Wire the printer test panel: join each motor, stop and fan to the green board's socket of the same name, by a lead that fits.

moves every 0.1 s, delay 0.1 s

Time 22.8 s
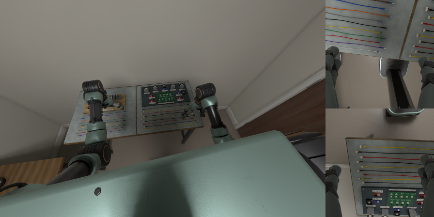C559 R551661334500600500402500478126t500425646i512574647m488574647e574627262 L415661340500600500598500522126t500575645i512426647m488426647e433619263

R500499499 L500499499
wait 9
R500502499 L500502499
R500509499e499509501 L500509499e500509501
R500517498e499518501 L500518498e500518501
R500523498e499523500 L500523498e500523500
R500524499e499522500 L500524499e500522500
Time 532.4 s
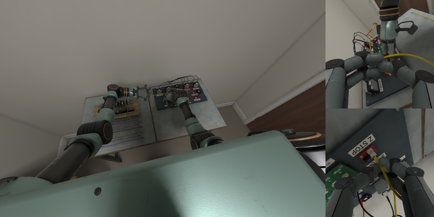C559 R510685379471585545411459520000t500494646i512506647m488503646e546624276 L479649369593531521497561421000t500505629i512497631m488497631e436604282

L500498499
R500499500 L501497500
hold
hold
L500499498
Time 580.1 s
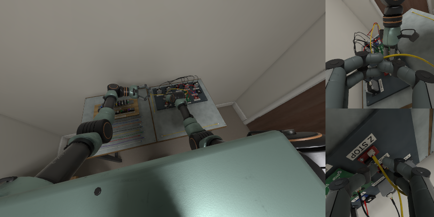C559 R510689381475584549413459526007t500488645i512512646m488512646e545624277 L480649369593531521497561421000t500505630i512497631m488497631e436604282

Rt500505500i500495500
Rt500505500i500495500m500495500
R500499500t500505500i500495500m500495500
Rt500505500i500495500m500495500
R501499497t500505500i500494500m500495500
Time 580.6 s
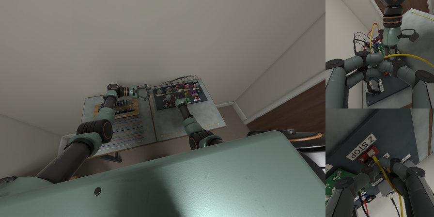C559 R510689382475584549413459526000t500494646i512506647m488506647e545624277 L479649369593531521497561421000t500505630i512497631m488497631e436604283

R502500495t500503498i500498499m500498499
Rt500506497i500495498m500496498
Rt500507497i500494497m500496498
hold
Rm500496499
Rt500508497i500492497m500494498
R500499499t500509495i500491496m500493497
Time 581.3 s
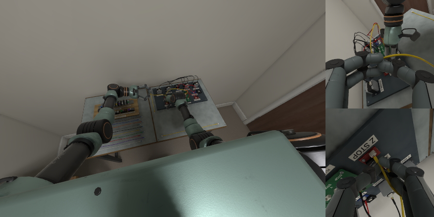C559 R511689381475584549413459526000t500496646i512506647m488503647e545624276 L479649370593531521497561421000t500505630i512497631m488497631e436604283

hold
Rt500504497i500495497m500498498
Rt500494499i500503499m500506499
Rt500488500i500509499m500511500
Rt500487500i500510499m500512500
Rt500489501i500508500m500509501
Rt500496500
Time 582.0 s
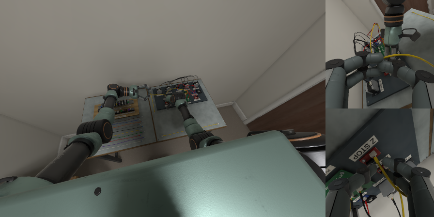C559 R511690381475584548413459526011t500485645i512513646m488513646e545624276 L479649369593531521497561421000t500505630i512497631m488497631e436604283

Rm500501500
Rt500501500i500500501
hold
R500498499
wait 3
R501498498
R501498496t500504500i500495499m500496500
Rt500505500i500494499
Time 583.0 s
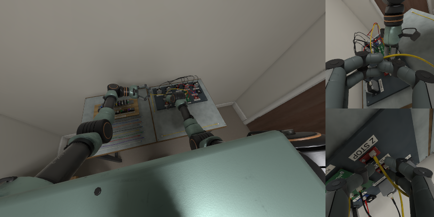C559 R511689380475584549413459526014t500484646i512515647m488515646e545624276 L479649369593531521497561421000t500505630i512497631m488497631e436604283

Rt500505500i500494500m500496500
Rt500505500i500495500m500496500
Rt500505500i500495500m500496500
Rt500505500i500495500m500496500
Rt500505500i500495500m500495500
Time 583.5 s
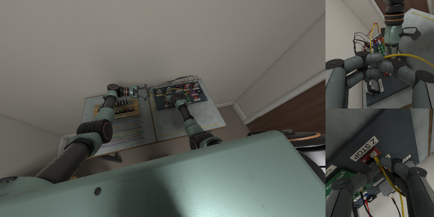C559 R511689380475584549413459526000t500491646i512508647m488509646e545625275 L479649369593531521497561421000t500505630i512497631m488497631e436604283

Rt500505500i500494500m500495500
Rt500506499i500493499m500495500
R500500500t500501499i500497499m500495500
Rt500503499i500496498m500497500
Rt500506497i500493497m500497498
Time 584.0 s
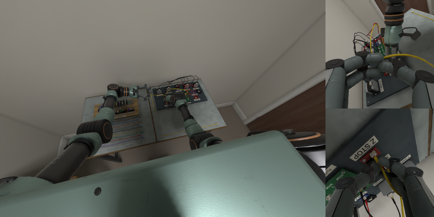C559 R511689380475584549413459526000t500493646i512506648m488504647e545625276 L479649370593531521497561421000t500505630i512497631m488497631e436604283

R501500500t500509497i500492497m500497498
hold
hold
R501501499t500509496i500490496m500496498
R501503500t500512493i500487494m500493496
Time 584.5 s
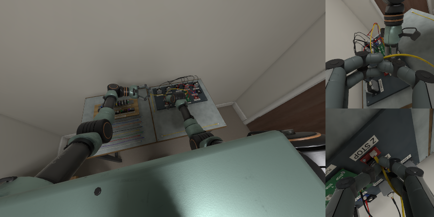C559 R511689380475584549413459526000t500495646i512507648m488503646e545624276 L479649370593531521497561421000t500505630i512497631m488497631e436604283

R501504499t500514493i500485494m500491496
R501505499t500514493
hold
hold
Rt500514492i500484492m500490495
Rt500516492i500483492m500489495
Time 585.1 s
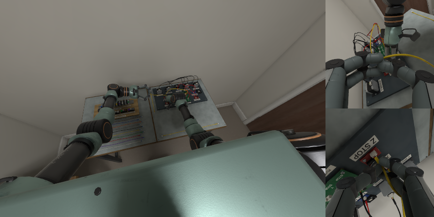C559 R511690381475583549413458526000t500497645i512507648m488503646e546624277 L480649370593531521497561421000t500505630i512497631m488497631e436603283

R502506498t500516491i500482492m500489494
R502507497
hold
hold
hold
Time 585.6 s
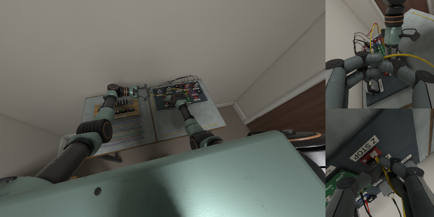C559 R511690381474583549413458525000t500497645i512507648m488502646e546624277 L480649370593531521497561421000t500505630i512497631m488497631e436603284

R501502498t500513493i500484493m500491496
R501499498t500512494i500485494m500492497
R500497499t500511495i500486494m500493497
R500496500t500510495m500494497
R500496500t500509495i500487495
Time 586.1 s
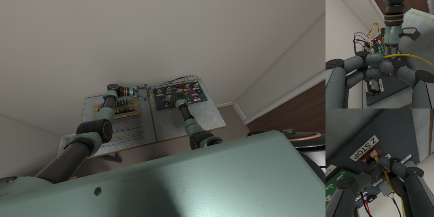C559 R511689380475584548413459526000t500497645i512507648m488503646e546624276 L479649370593531521497561421000t500505630i512497631m488497631e436603283

Rt500506497i500490496m500496498
Rt500505498i500491497m500497499
Rt500506497i500491496
Rm500496498
Rt500502498i500496497m500500499
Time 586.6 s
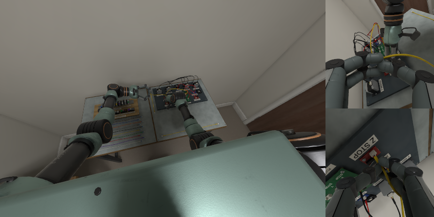C559 R511689380475584548413459526000t500496645i512506648m488503646e546624276 L480649369593531521497561421000t500505630i512497631m488497631e436604282

Rt500493500i500505498m500508500
Rt500486500i500511498m500513500
Rt500486500i500512499m500514501
Ri500510500m500512501
Rt500496500i500504500
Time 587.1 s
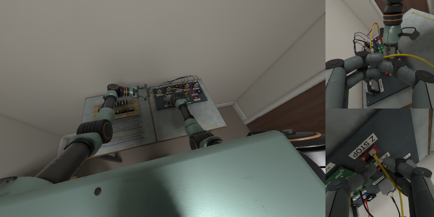C559 R511688381475584549413459526014t500484645i512515646m488515646e545624276 L479649369593531521497561421000t500505630i512497631m488497631e436604283

Ri500501500m500502500
Rm500499500
hold
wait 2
R500497498500499500500
R498491494500497500500
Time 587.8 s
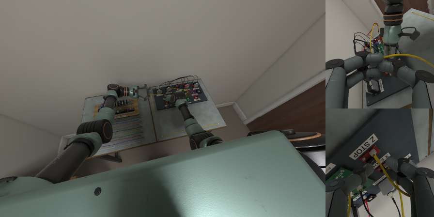C559 R511689381475584549413459526019t500481645i512518646m488518647e546624276 L479649369593531521497561421000t500505630i512497631m488497631e436604283

R496484490500494500500
R494480488500492500500
R495477488500491500500
R496473489500489500500
R497469491500487500500
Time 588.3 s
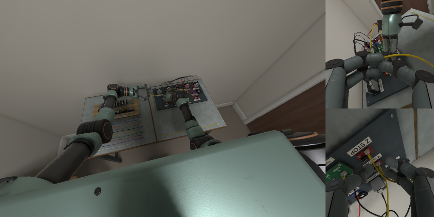C559 R509680376469584545410459515019t500481645i512518646m488518647e546626272 L480649370593531521497561421000t500505630i512497631m488497631e436604283

R498469493500484500500 L501499500496498500500
R498473494499481501500 L501500501491496499500
R500483495499482501500 L502500501487494499500
R502490498499484501500 L502500501484492499500
R503496499499487501500 L502500501484491499500
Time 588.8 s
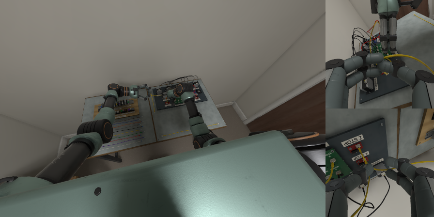C559 R508668373457584534410459488019t500481645i512518646m488518647e550625275 L480649370592533522503549413000t500505630i512497631m488497631e436604283

R504496500500488501500 L502500501484491499500
R504496499500489501500 L502499502485492499500
R504495500500489501500 L501499502485491499500
R504495500500488502500 L501499502485491498500
R505495500500488502500 L501500502486491498500
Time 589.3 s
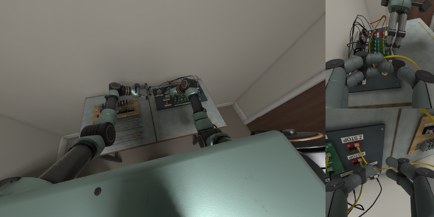C559 R509666373450583523415457470019t500481645i512518646m488518647e555624280 L480650372589538526519523404000t500505630i512497631m488497631e438606280

R505493500501489503500 L501499502486491498500
R506492500501489503500 L501499502486490498500
R506491500501490503500 L500498501486490497500
R506491500501490503500 L500498502486490497500
R506491500502489503500 L500498502486490497500
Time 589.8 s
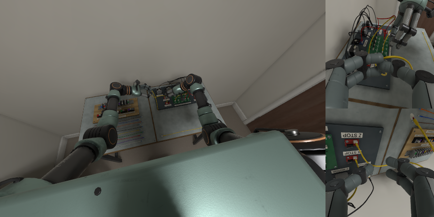C559 R512663373442580514425453453019t500481645i512518646m488518647e560621286 L481650374586542531535497406000t500505630i512497631m488497631e440608278

R507490501502489503500 L500498502486489497500
R507489501502490504500 L499498502487489496500
R507488500502490505500 L499497502487489496500
R508487500503490505500 L499496502487489496500
R508486501503490504500 L500497502487489496500
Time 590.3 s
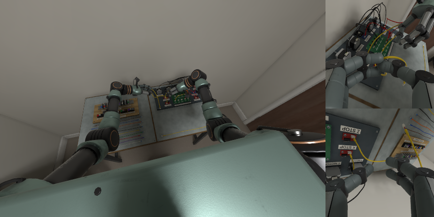C559 R515658374434575505439450439019t500481645i512518646m488518647e565618291 L480650376582545536551473419000t500505629i512497631m488497631e441610276

R508485501504491505500 L500497502488489496500
R508487501504492505500 L499497501489490496500
R505491500502495503500 L499497500493494497500
hold
hold
